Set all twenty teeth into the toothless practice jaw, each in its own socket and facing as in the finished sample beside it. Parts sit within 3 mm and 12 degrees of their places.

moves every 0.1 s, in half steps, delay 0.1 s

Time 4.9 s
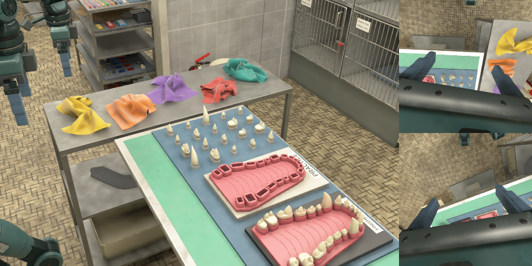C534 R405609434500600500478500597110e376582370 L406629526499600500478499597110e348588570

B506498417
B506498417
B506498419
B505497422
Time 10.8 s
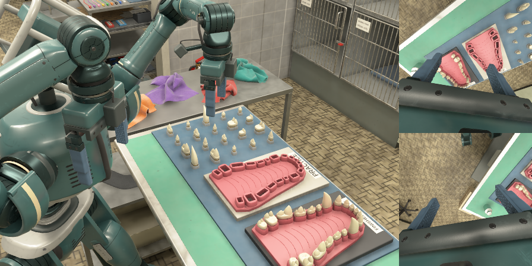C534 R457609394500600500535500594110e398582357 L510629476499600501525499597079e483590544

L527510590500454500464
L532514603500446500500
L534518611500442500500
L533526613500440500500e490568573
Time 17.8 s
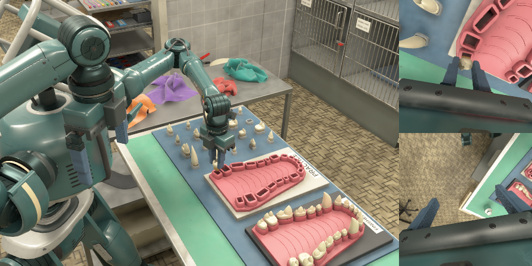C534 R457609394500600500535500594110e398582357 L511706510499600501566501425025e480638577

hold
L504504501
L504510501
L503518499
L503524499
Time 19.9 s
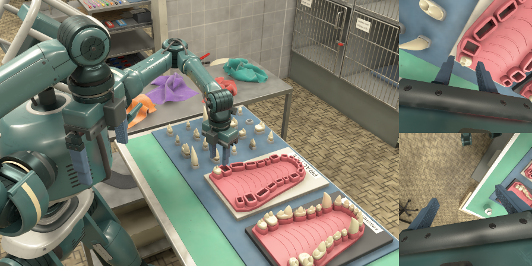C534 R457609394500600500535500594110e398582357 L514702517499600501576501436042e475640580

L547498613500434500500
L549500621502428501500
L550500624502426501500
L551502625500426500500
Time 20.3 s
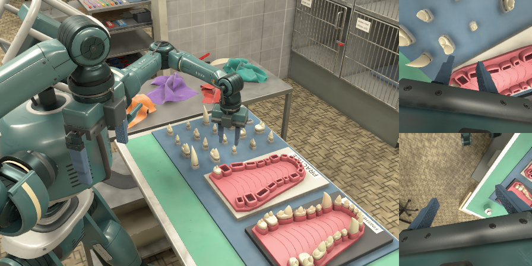C534 R457609394500600500535500594110e398582357 L524702542499600500598502481042e464644585

L551508625501426498500
L548522619503430499500
L543544608502436501500
L534552583500452500500
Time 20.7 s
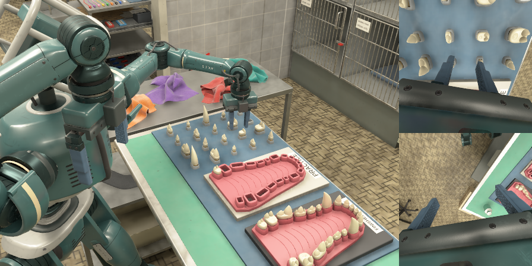C534 R457609394500600500535500594110e398582357 L534707567498600500595502532042e463644585

L522544550501470498500
L512526522503486499500
hold
hold
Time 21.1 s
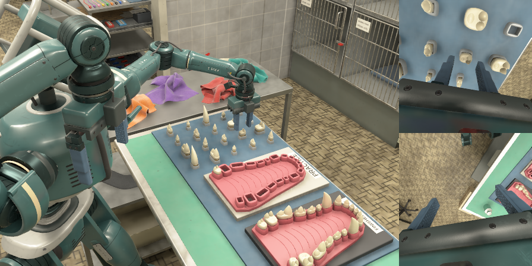C534 R457609394500600500535500594110e398582357 L536713574498600501589502545042e465644585

hold
hold
L501512498
L501524498
L501530498
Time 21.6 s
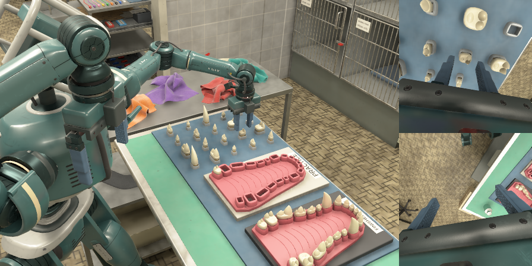C534 R457609394500600500535500594110e398582357 L537714573498600501590501545042e465644584

L500526500499500497500
L500516500
L500506500500500500460
L500502500500500500460
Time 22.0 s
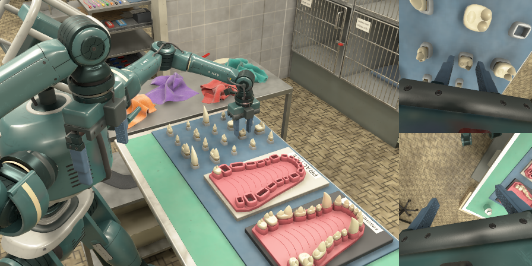C534 R457609394500600500535500594110e398582357 L537719573499600501590500544042e466644584

L500502500500500500460
hold
hold
hold
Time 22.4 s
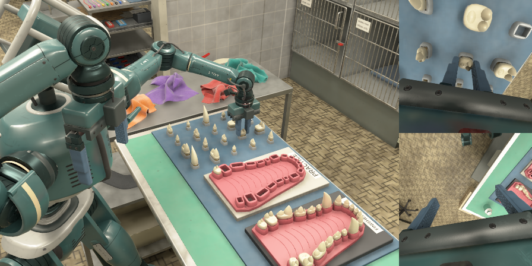C534 R457609394500600500535500594110e398582357 L537719573499600501590501544025e466644584

L500498500
L500490500
L500476500
L499452494500504500500
L498434484500510500500
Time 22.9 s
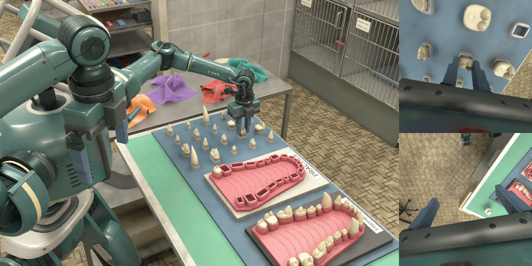C534 R457609394500600500535500594110e398582357 L537716573499600501590501544025e464644585

L495442456500524500500
L492462425500540500500
L489482394500558500500
L486496376499570502500
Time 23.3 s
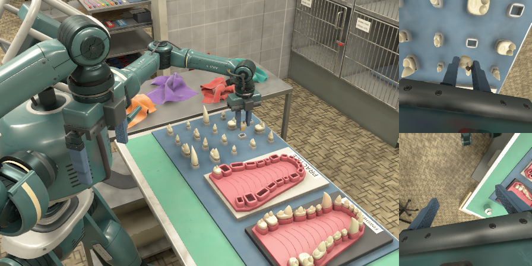C534 R457609394500600500535500594110e398582357 L536705562500600501597500524025e465643584

L486500366499574502500
L487500364500574500500
L484500365500574500500e561484462
L484500365500574500500e570482453
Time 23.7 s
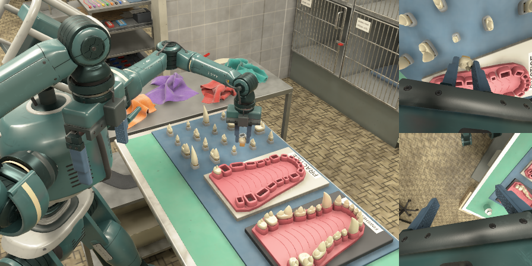C534 R457609394500600500535500594110e398582357 L533705534499600501596501470025e477641579

L486500366499574502500e571478447
L486502366499574502500
L486498366500574500500
L485498367498572499500
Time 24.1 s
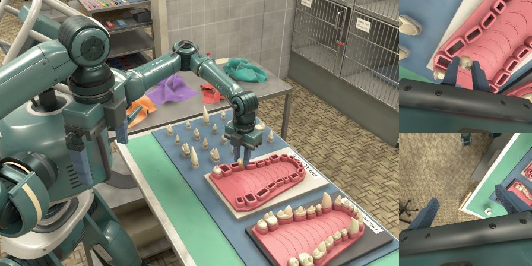C534 R457609394500600500535500594110e399583357 L530705505499600502566502425025e493637565

L485500377497568501500
L489502394499558502500
L493506428500540500500
L497510462498522499500
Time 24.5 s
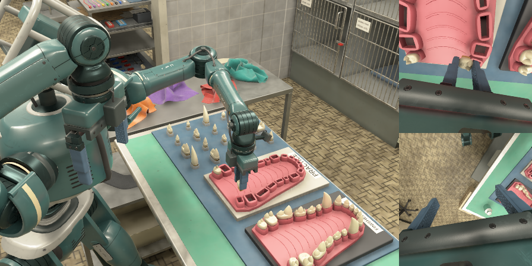C534 R457609394500600500535500594110e399583357 L527705481499600502525502403025e504636549

L499508487
hold
hold
hold
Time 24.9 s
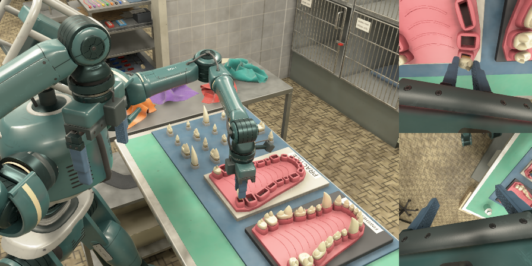C534 R457609394500600500535500594110e399583357 L527707478499600501520501402025e504637548

L500504500
L500510500
L500516500
L500520500
L500522500
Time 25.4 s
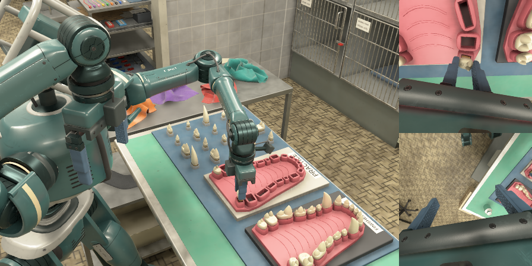C534 R457609394500600500535500594110e399583357 L527709478499600501520501402025e505638547

L500520500
L500512500
hold
hold
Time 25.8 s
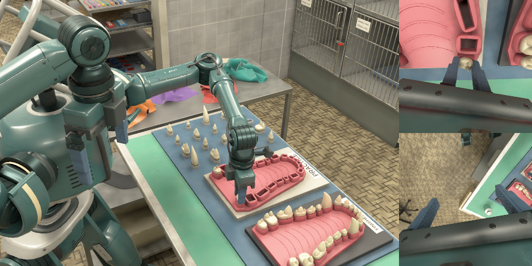C534 R457609394500600500535500594110e399583357 L527712478499600501520501402025e505639547

L500500500500500500510
L500500500500500500506
hold
hold
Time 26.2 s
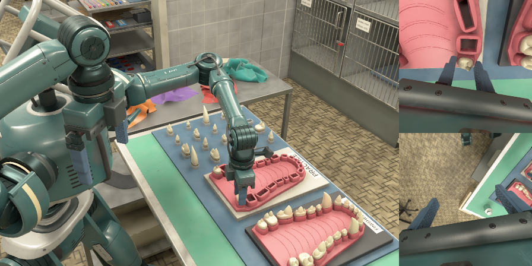C534 R457609394500600500535500594110e399583357 L527712478499600501520501402031e505639547

L500498500
L500490500
L500476500
L501454506500502500500e494478508
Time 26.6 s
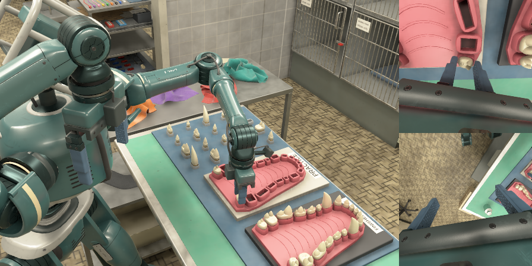C534 R457609394500600500535500594110e399583357 L527710478499600501520501402031e505638547

L501438517500506500522e488470518
L501450549500516500500
L502472580500526500500
L504488610500538500500
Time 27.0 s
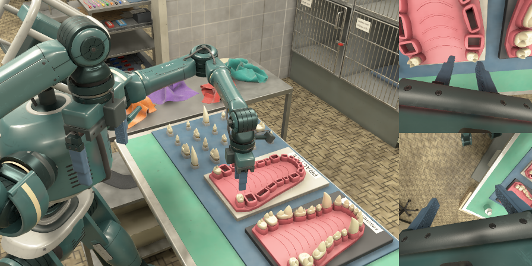C534 R457609394500600500535500594110e398582357 L527700488499600501509501400050e499635556

L502496626500544500500
L501500635500546500500
L503500636500546500500
L504500635501546498500
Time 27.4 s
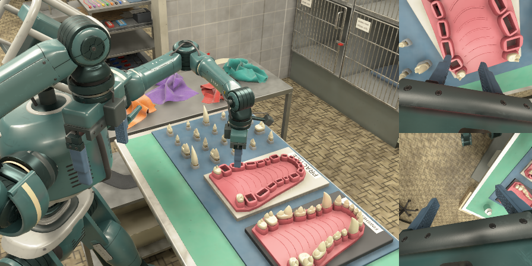C534 R457609394500600500535500594110e398582357 L528699515499600500477500403053e482639575

L502500634501546498500
L501502635502548501500
L503500636502548501500
L503500636501548498500
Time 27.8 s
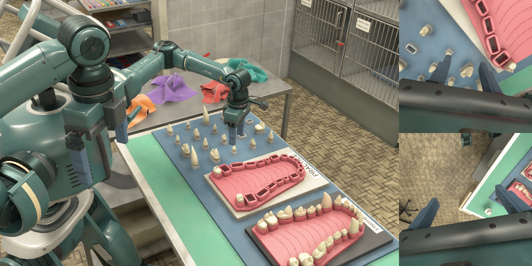C534 R457609394500600500535500594110e398582357 L528699544499600500446500416053e465643584

L502502638501546498500
Re501500498 L502510638503546499500e455516513
L503522636502546501500e468516508
L504544625502544501500
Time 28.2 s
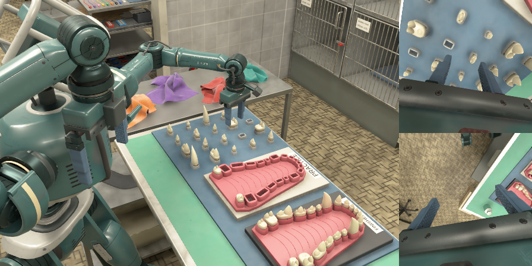C534 R457609394500600500534500594110e399582357 L528702573499600500422499438053e455646588

L502562609503538499500
L502556573503526499500
L502536540501516498500
L503516514
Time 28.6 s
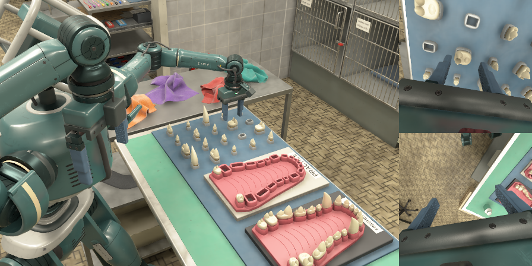C534 R457609394500600500535500594110e399582357 L528712589499600500411499455053e455646588

hold
hold
L501500498
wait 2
L501512498
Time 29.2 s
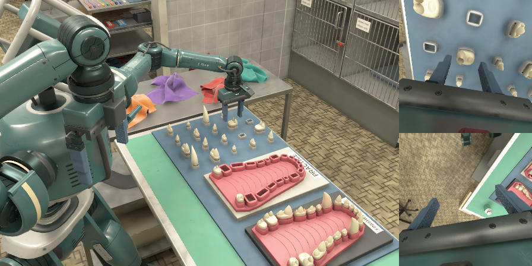C534 R457609394500600500535500594110e399582357 L528713590499600501410499456053e454646588

L503524499502500501500
L502528501
L501524498
L501516498
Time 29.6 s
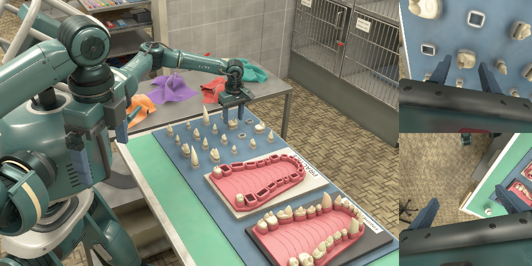C534 R457609394500600500535500594110e399582357 L528717590498600501410499455053e456646587

L500508500500500500460
L500504500500500500460
L500502500500500500460
L500500500500500500460
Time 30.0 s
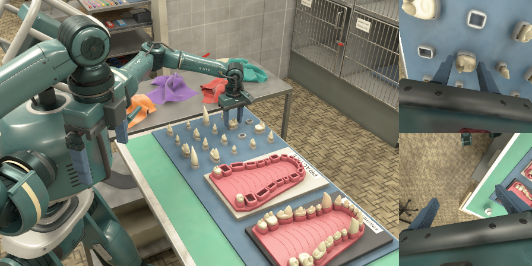C534 R457609394500600500535500594110e399582357 L528719590498600502410499456038e457646587

L500498500500500500490
L500498500500500500490
L500498500500500500490
L500490500
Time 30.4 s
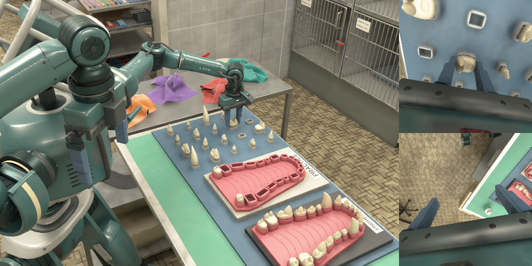C534 R457609394500600500535500594110e399582357 L528719590498600502410499456036e457646587

L500478500
L498454496500498500500
L499436487500492500500
L495442461500476500500
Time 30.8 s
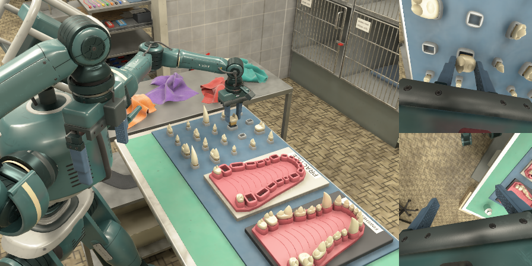C534 R457609394500600500535500594110e399582357 L528710589499600501412500453036e455646588

L489460430497458501500e492506502
L486480402497440501500e494506501
L484494384498426499500e507506497
L481500372500420500500
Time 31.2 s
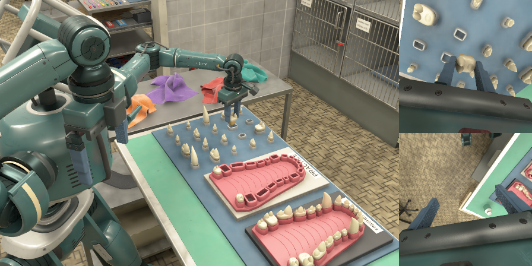C534 R457609394500600500535500594110e399582357 L526705570499600501437500422036e454647588

L481500370499418502500
L481502372497418501500
L481502372497418501500
L480500374500418500500
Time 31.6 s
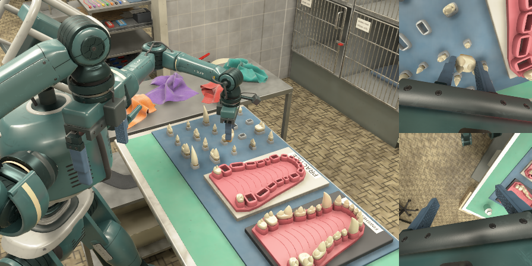C534 R457609394500600500535500594110e399582357 L522705543499600501491501400036e461645586

L481500377500420500500
L481500387499426502500
L483500402499434502500
L488506435500454500500e545486472
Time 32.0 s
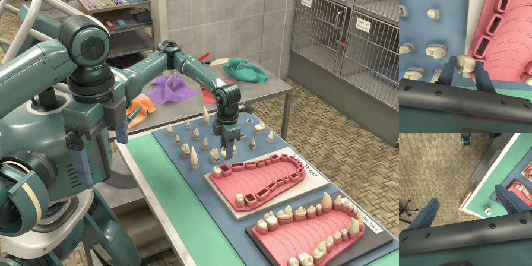C534 R457609394500600500535500594110e399582357 L518705519499600502542502409036e476642579

L494510465500476500500
L499508487497490501500
hold
hold
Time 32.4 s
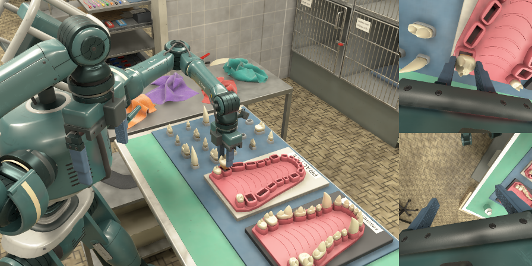C534 R457609394500600500535500594110e399582356 L518707515499600501552501415036e479641577

hold
L502504501503500499500
L501508503
L501516503
L500520500
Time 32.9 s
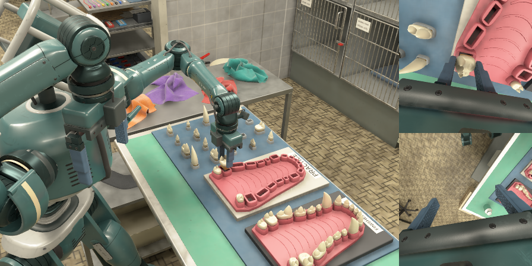C534 R457609394500600500535500594110e399582356 L518708515499600502552502415036e479641577

L500522500
L500520500
L500512500
hold
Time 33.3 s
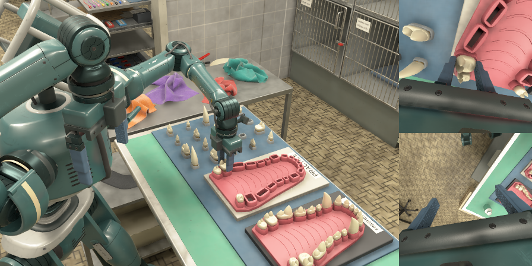C534 R457609394500600500535500594110e399582356 L518712515499600502552502415036e480641576

hold
L500500500500500500510
L500500500500500500506
hold
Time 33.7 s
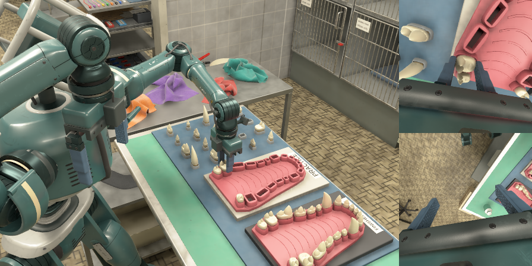C534 R457609394500600500535500594110e399582356 L518712515499600502552502415042e480641576

hold
L500498500
L500488500
L501474503500498500511
L507448512500492500500
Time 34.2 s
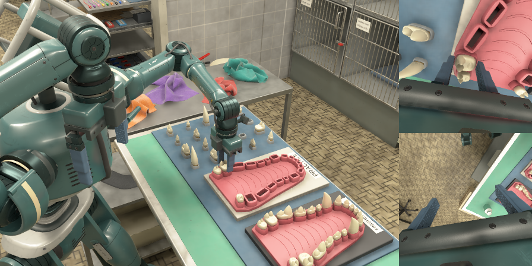C534 R457609394500600500535500594110e399582356 L518710515499600502552502415043e479641577

L516424530500482500500
L536420562500460500500
L552432592500442500500
L562460613500428500500
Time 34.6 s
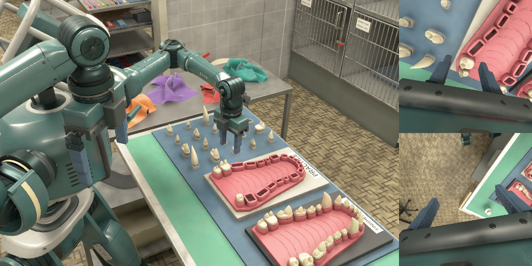C534 R457609394500600500535500594110e399582356 L525694527499600502573502432053e473640580

L566484621500422500500
L568500625500420500500
L569510627501422498500
L569534627501422498500
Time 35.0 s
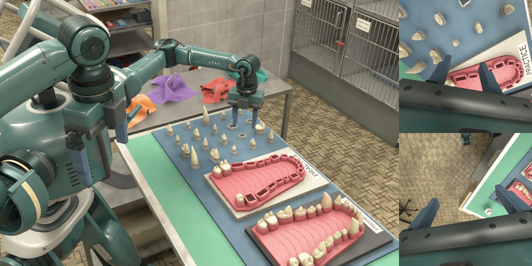C534 R457609394500600500535500594110e399582356 L538693553498600500598502482053e470641582

L568560625503422499500
L565582615502426501500
Re500502500 L557586603503434499500e550500468
L539568571502454497500
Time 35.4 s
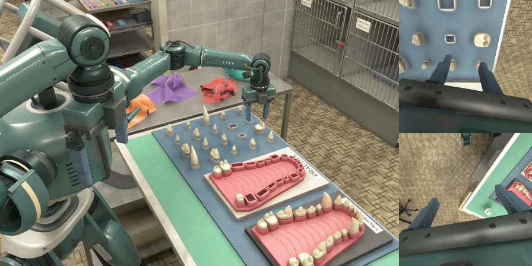C534 R457609394500600500535500594110e399582356 L551708577497600500594503534053e478642578

L526540541502476497500
L511522517
L504508505503498499500
hold
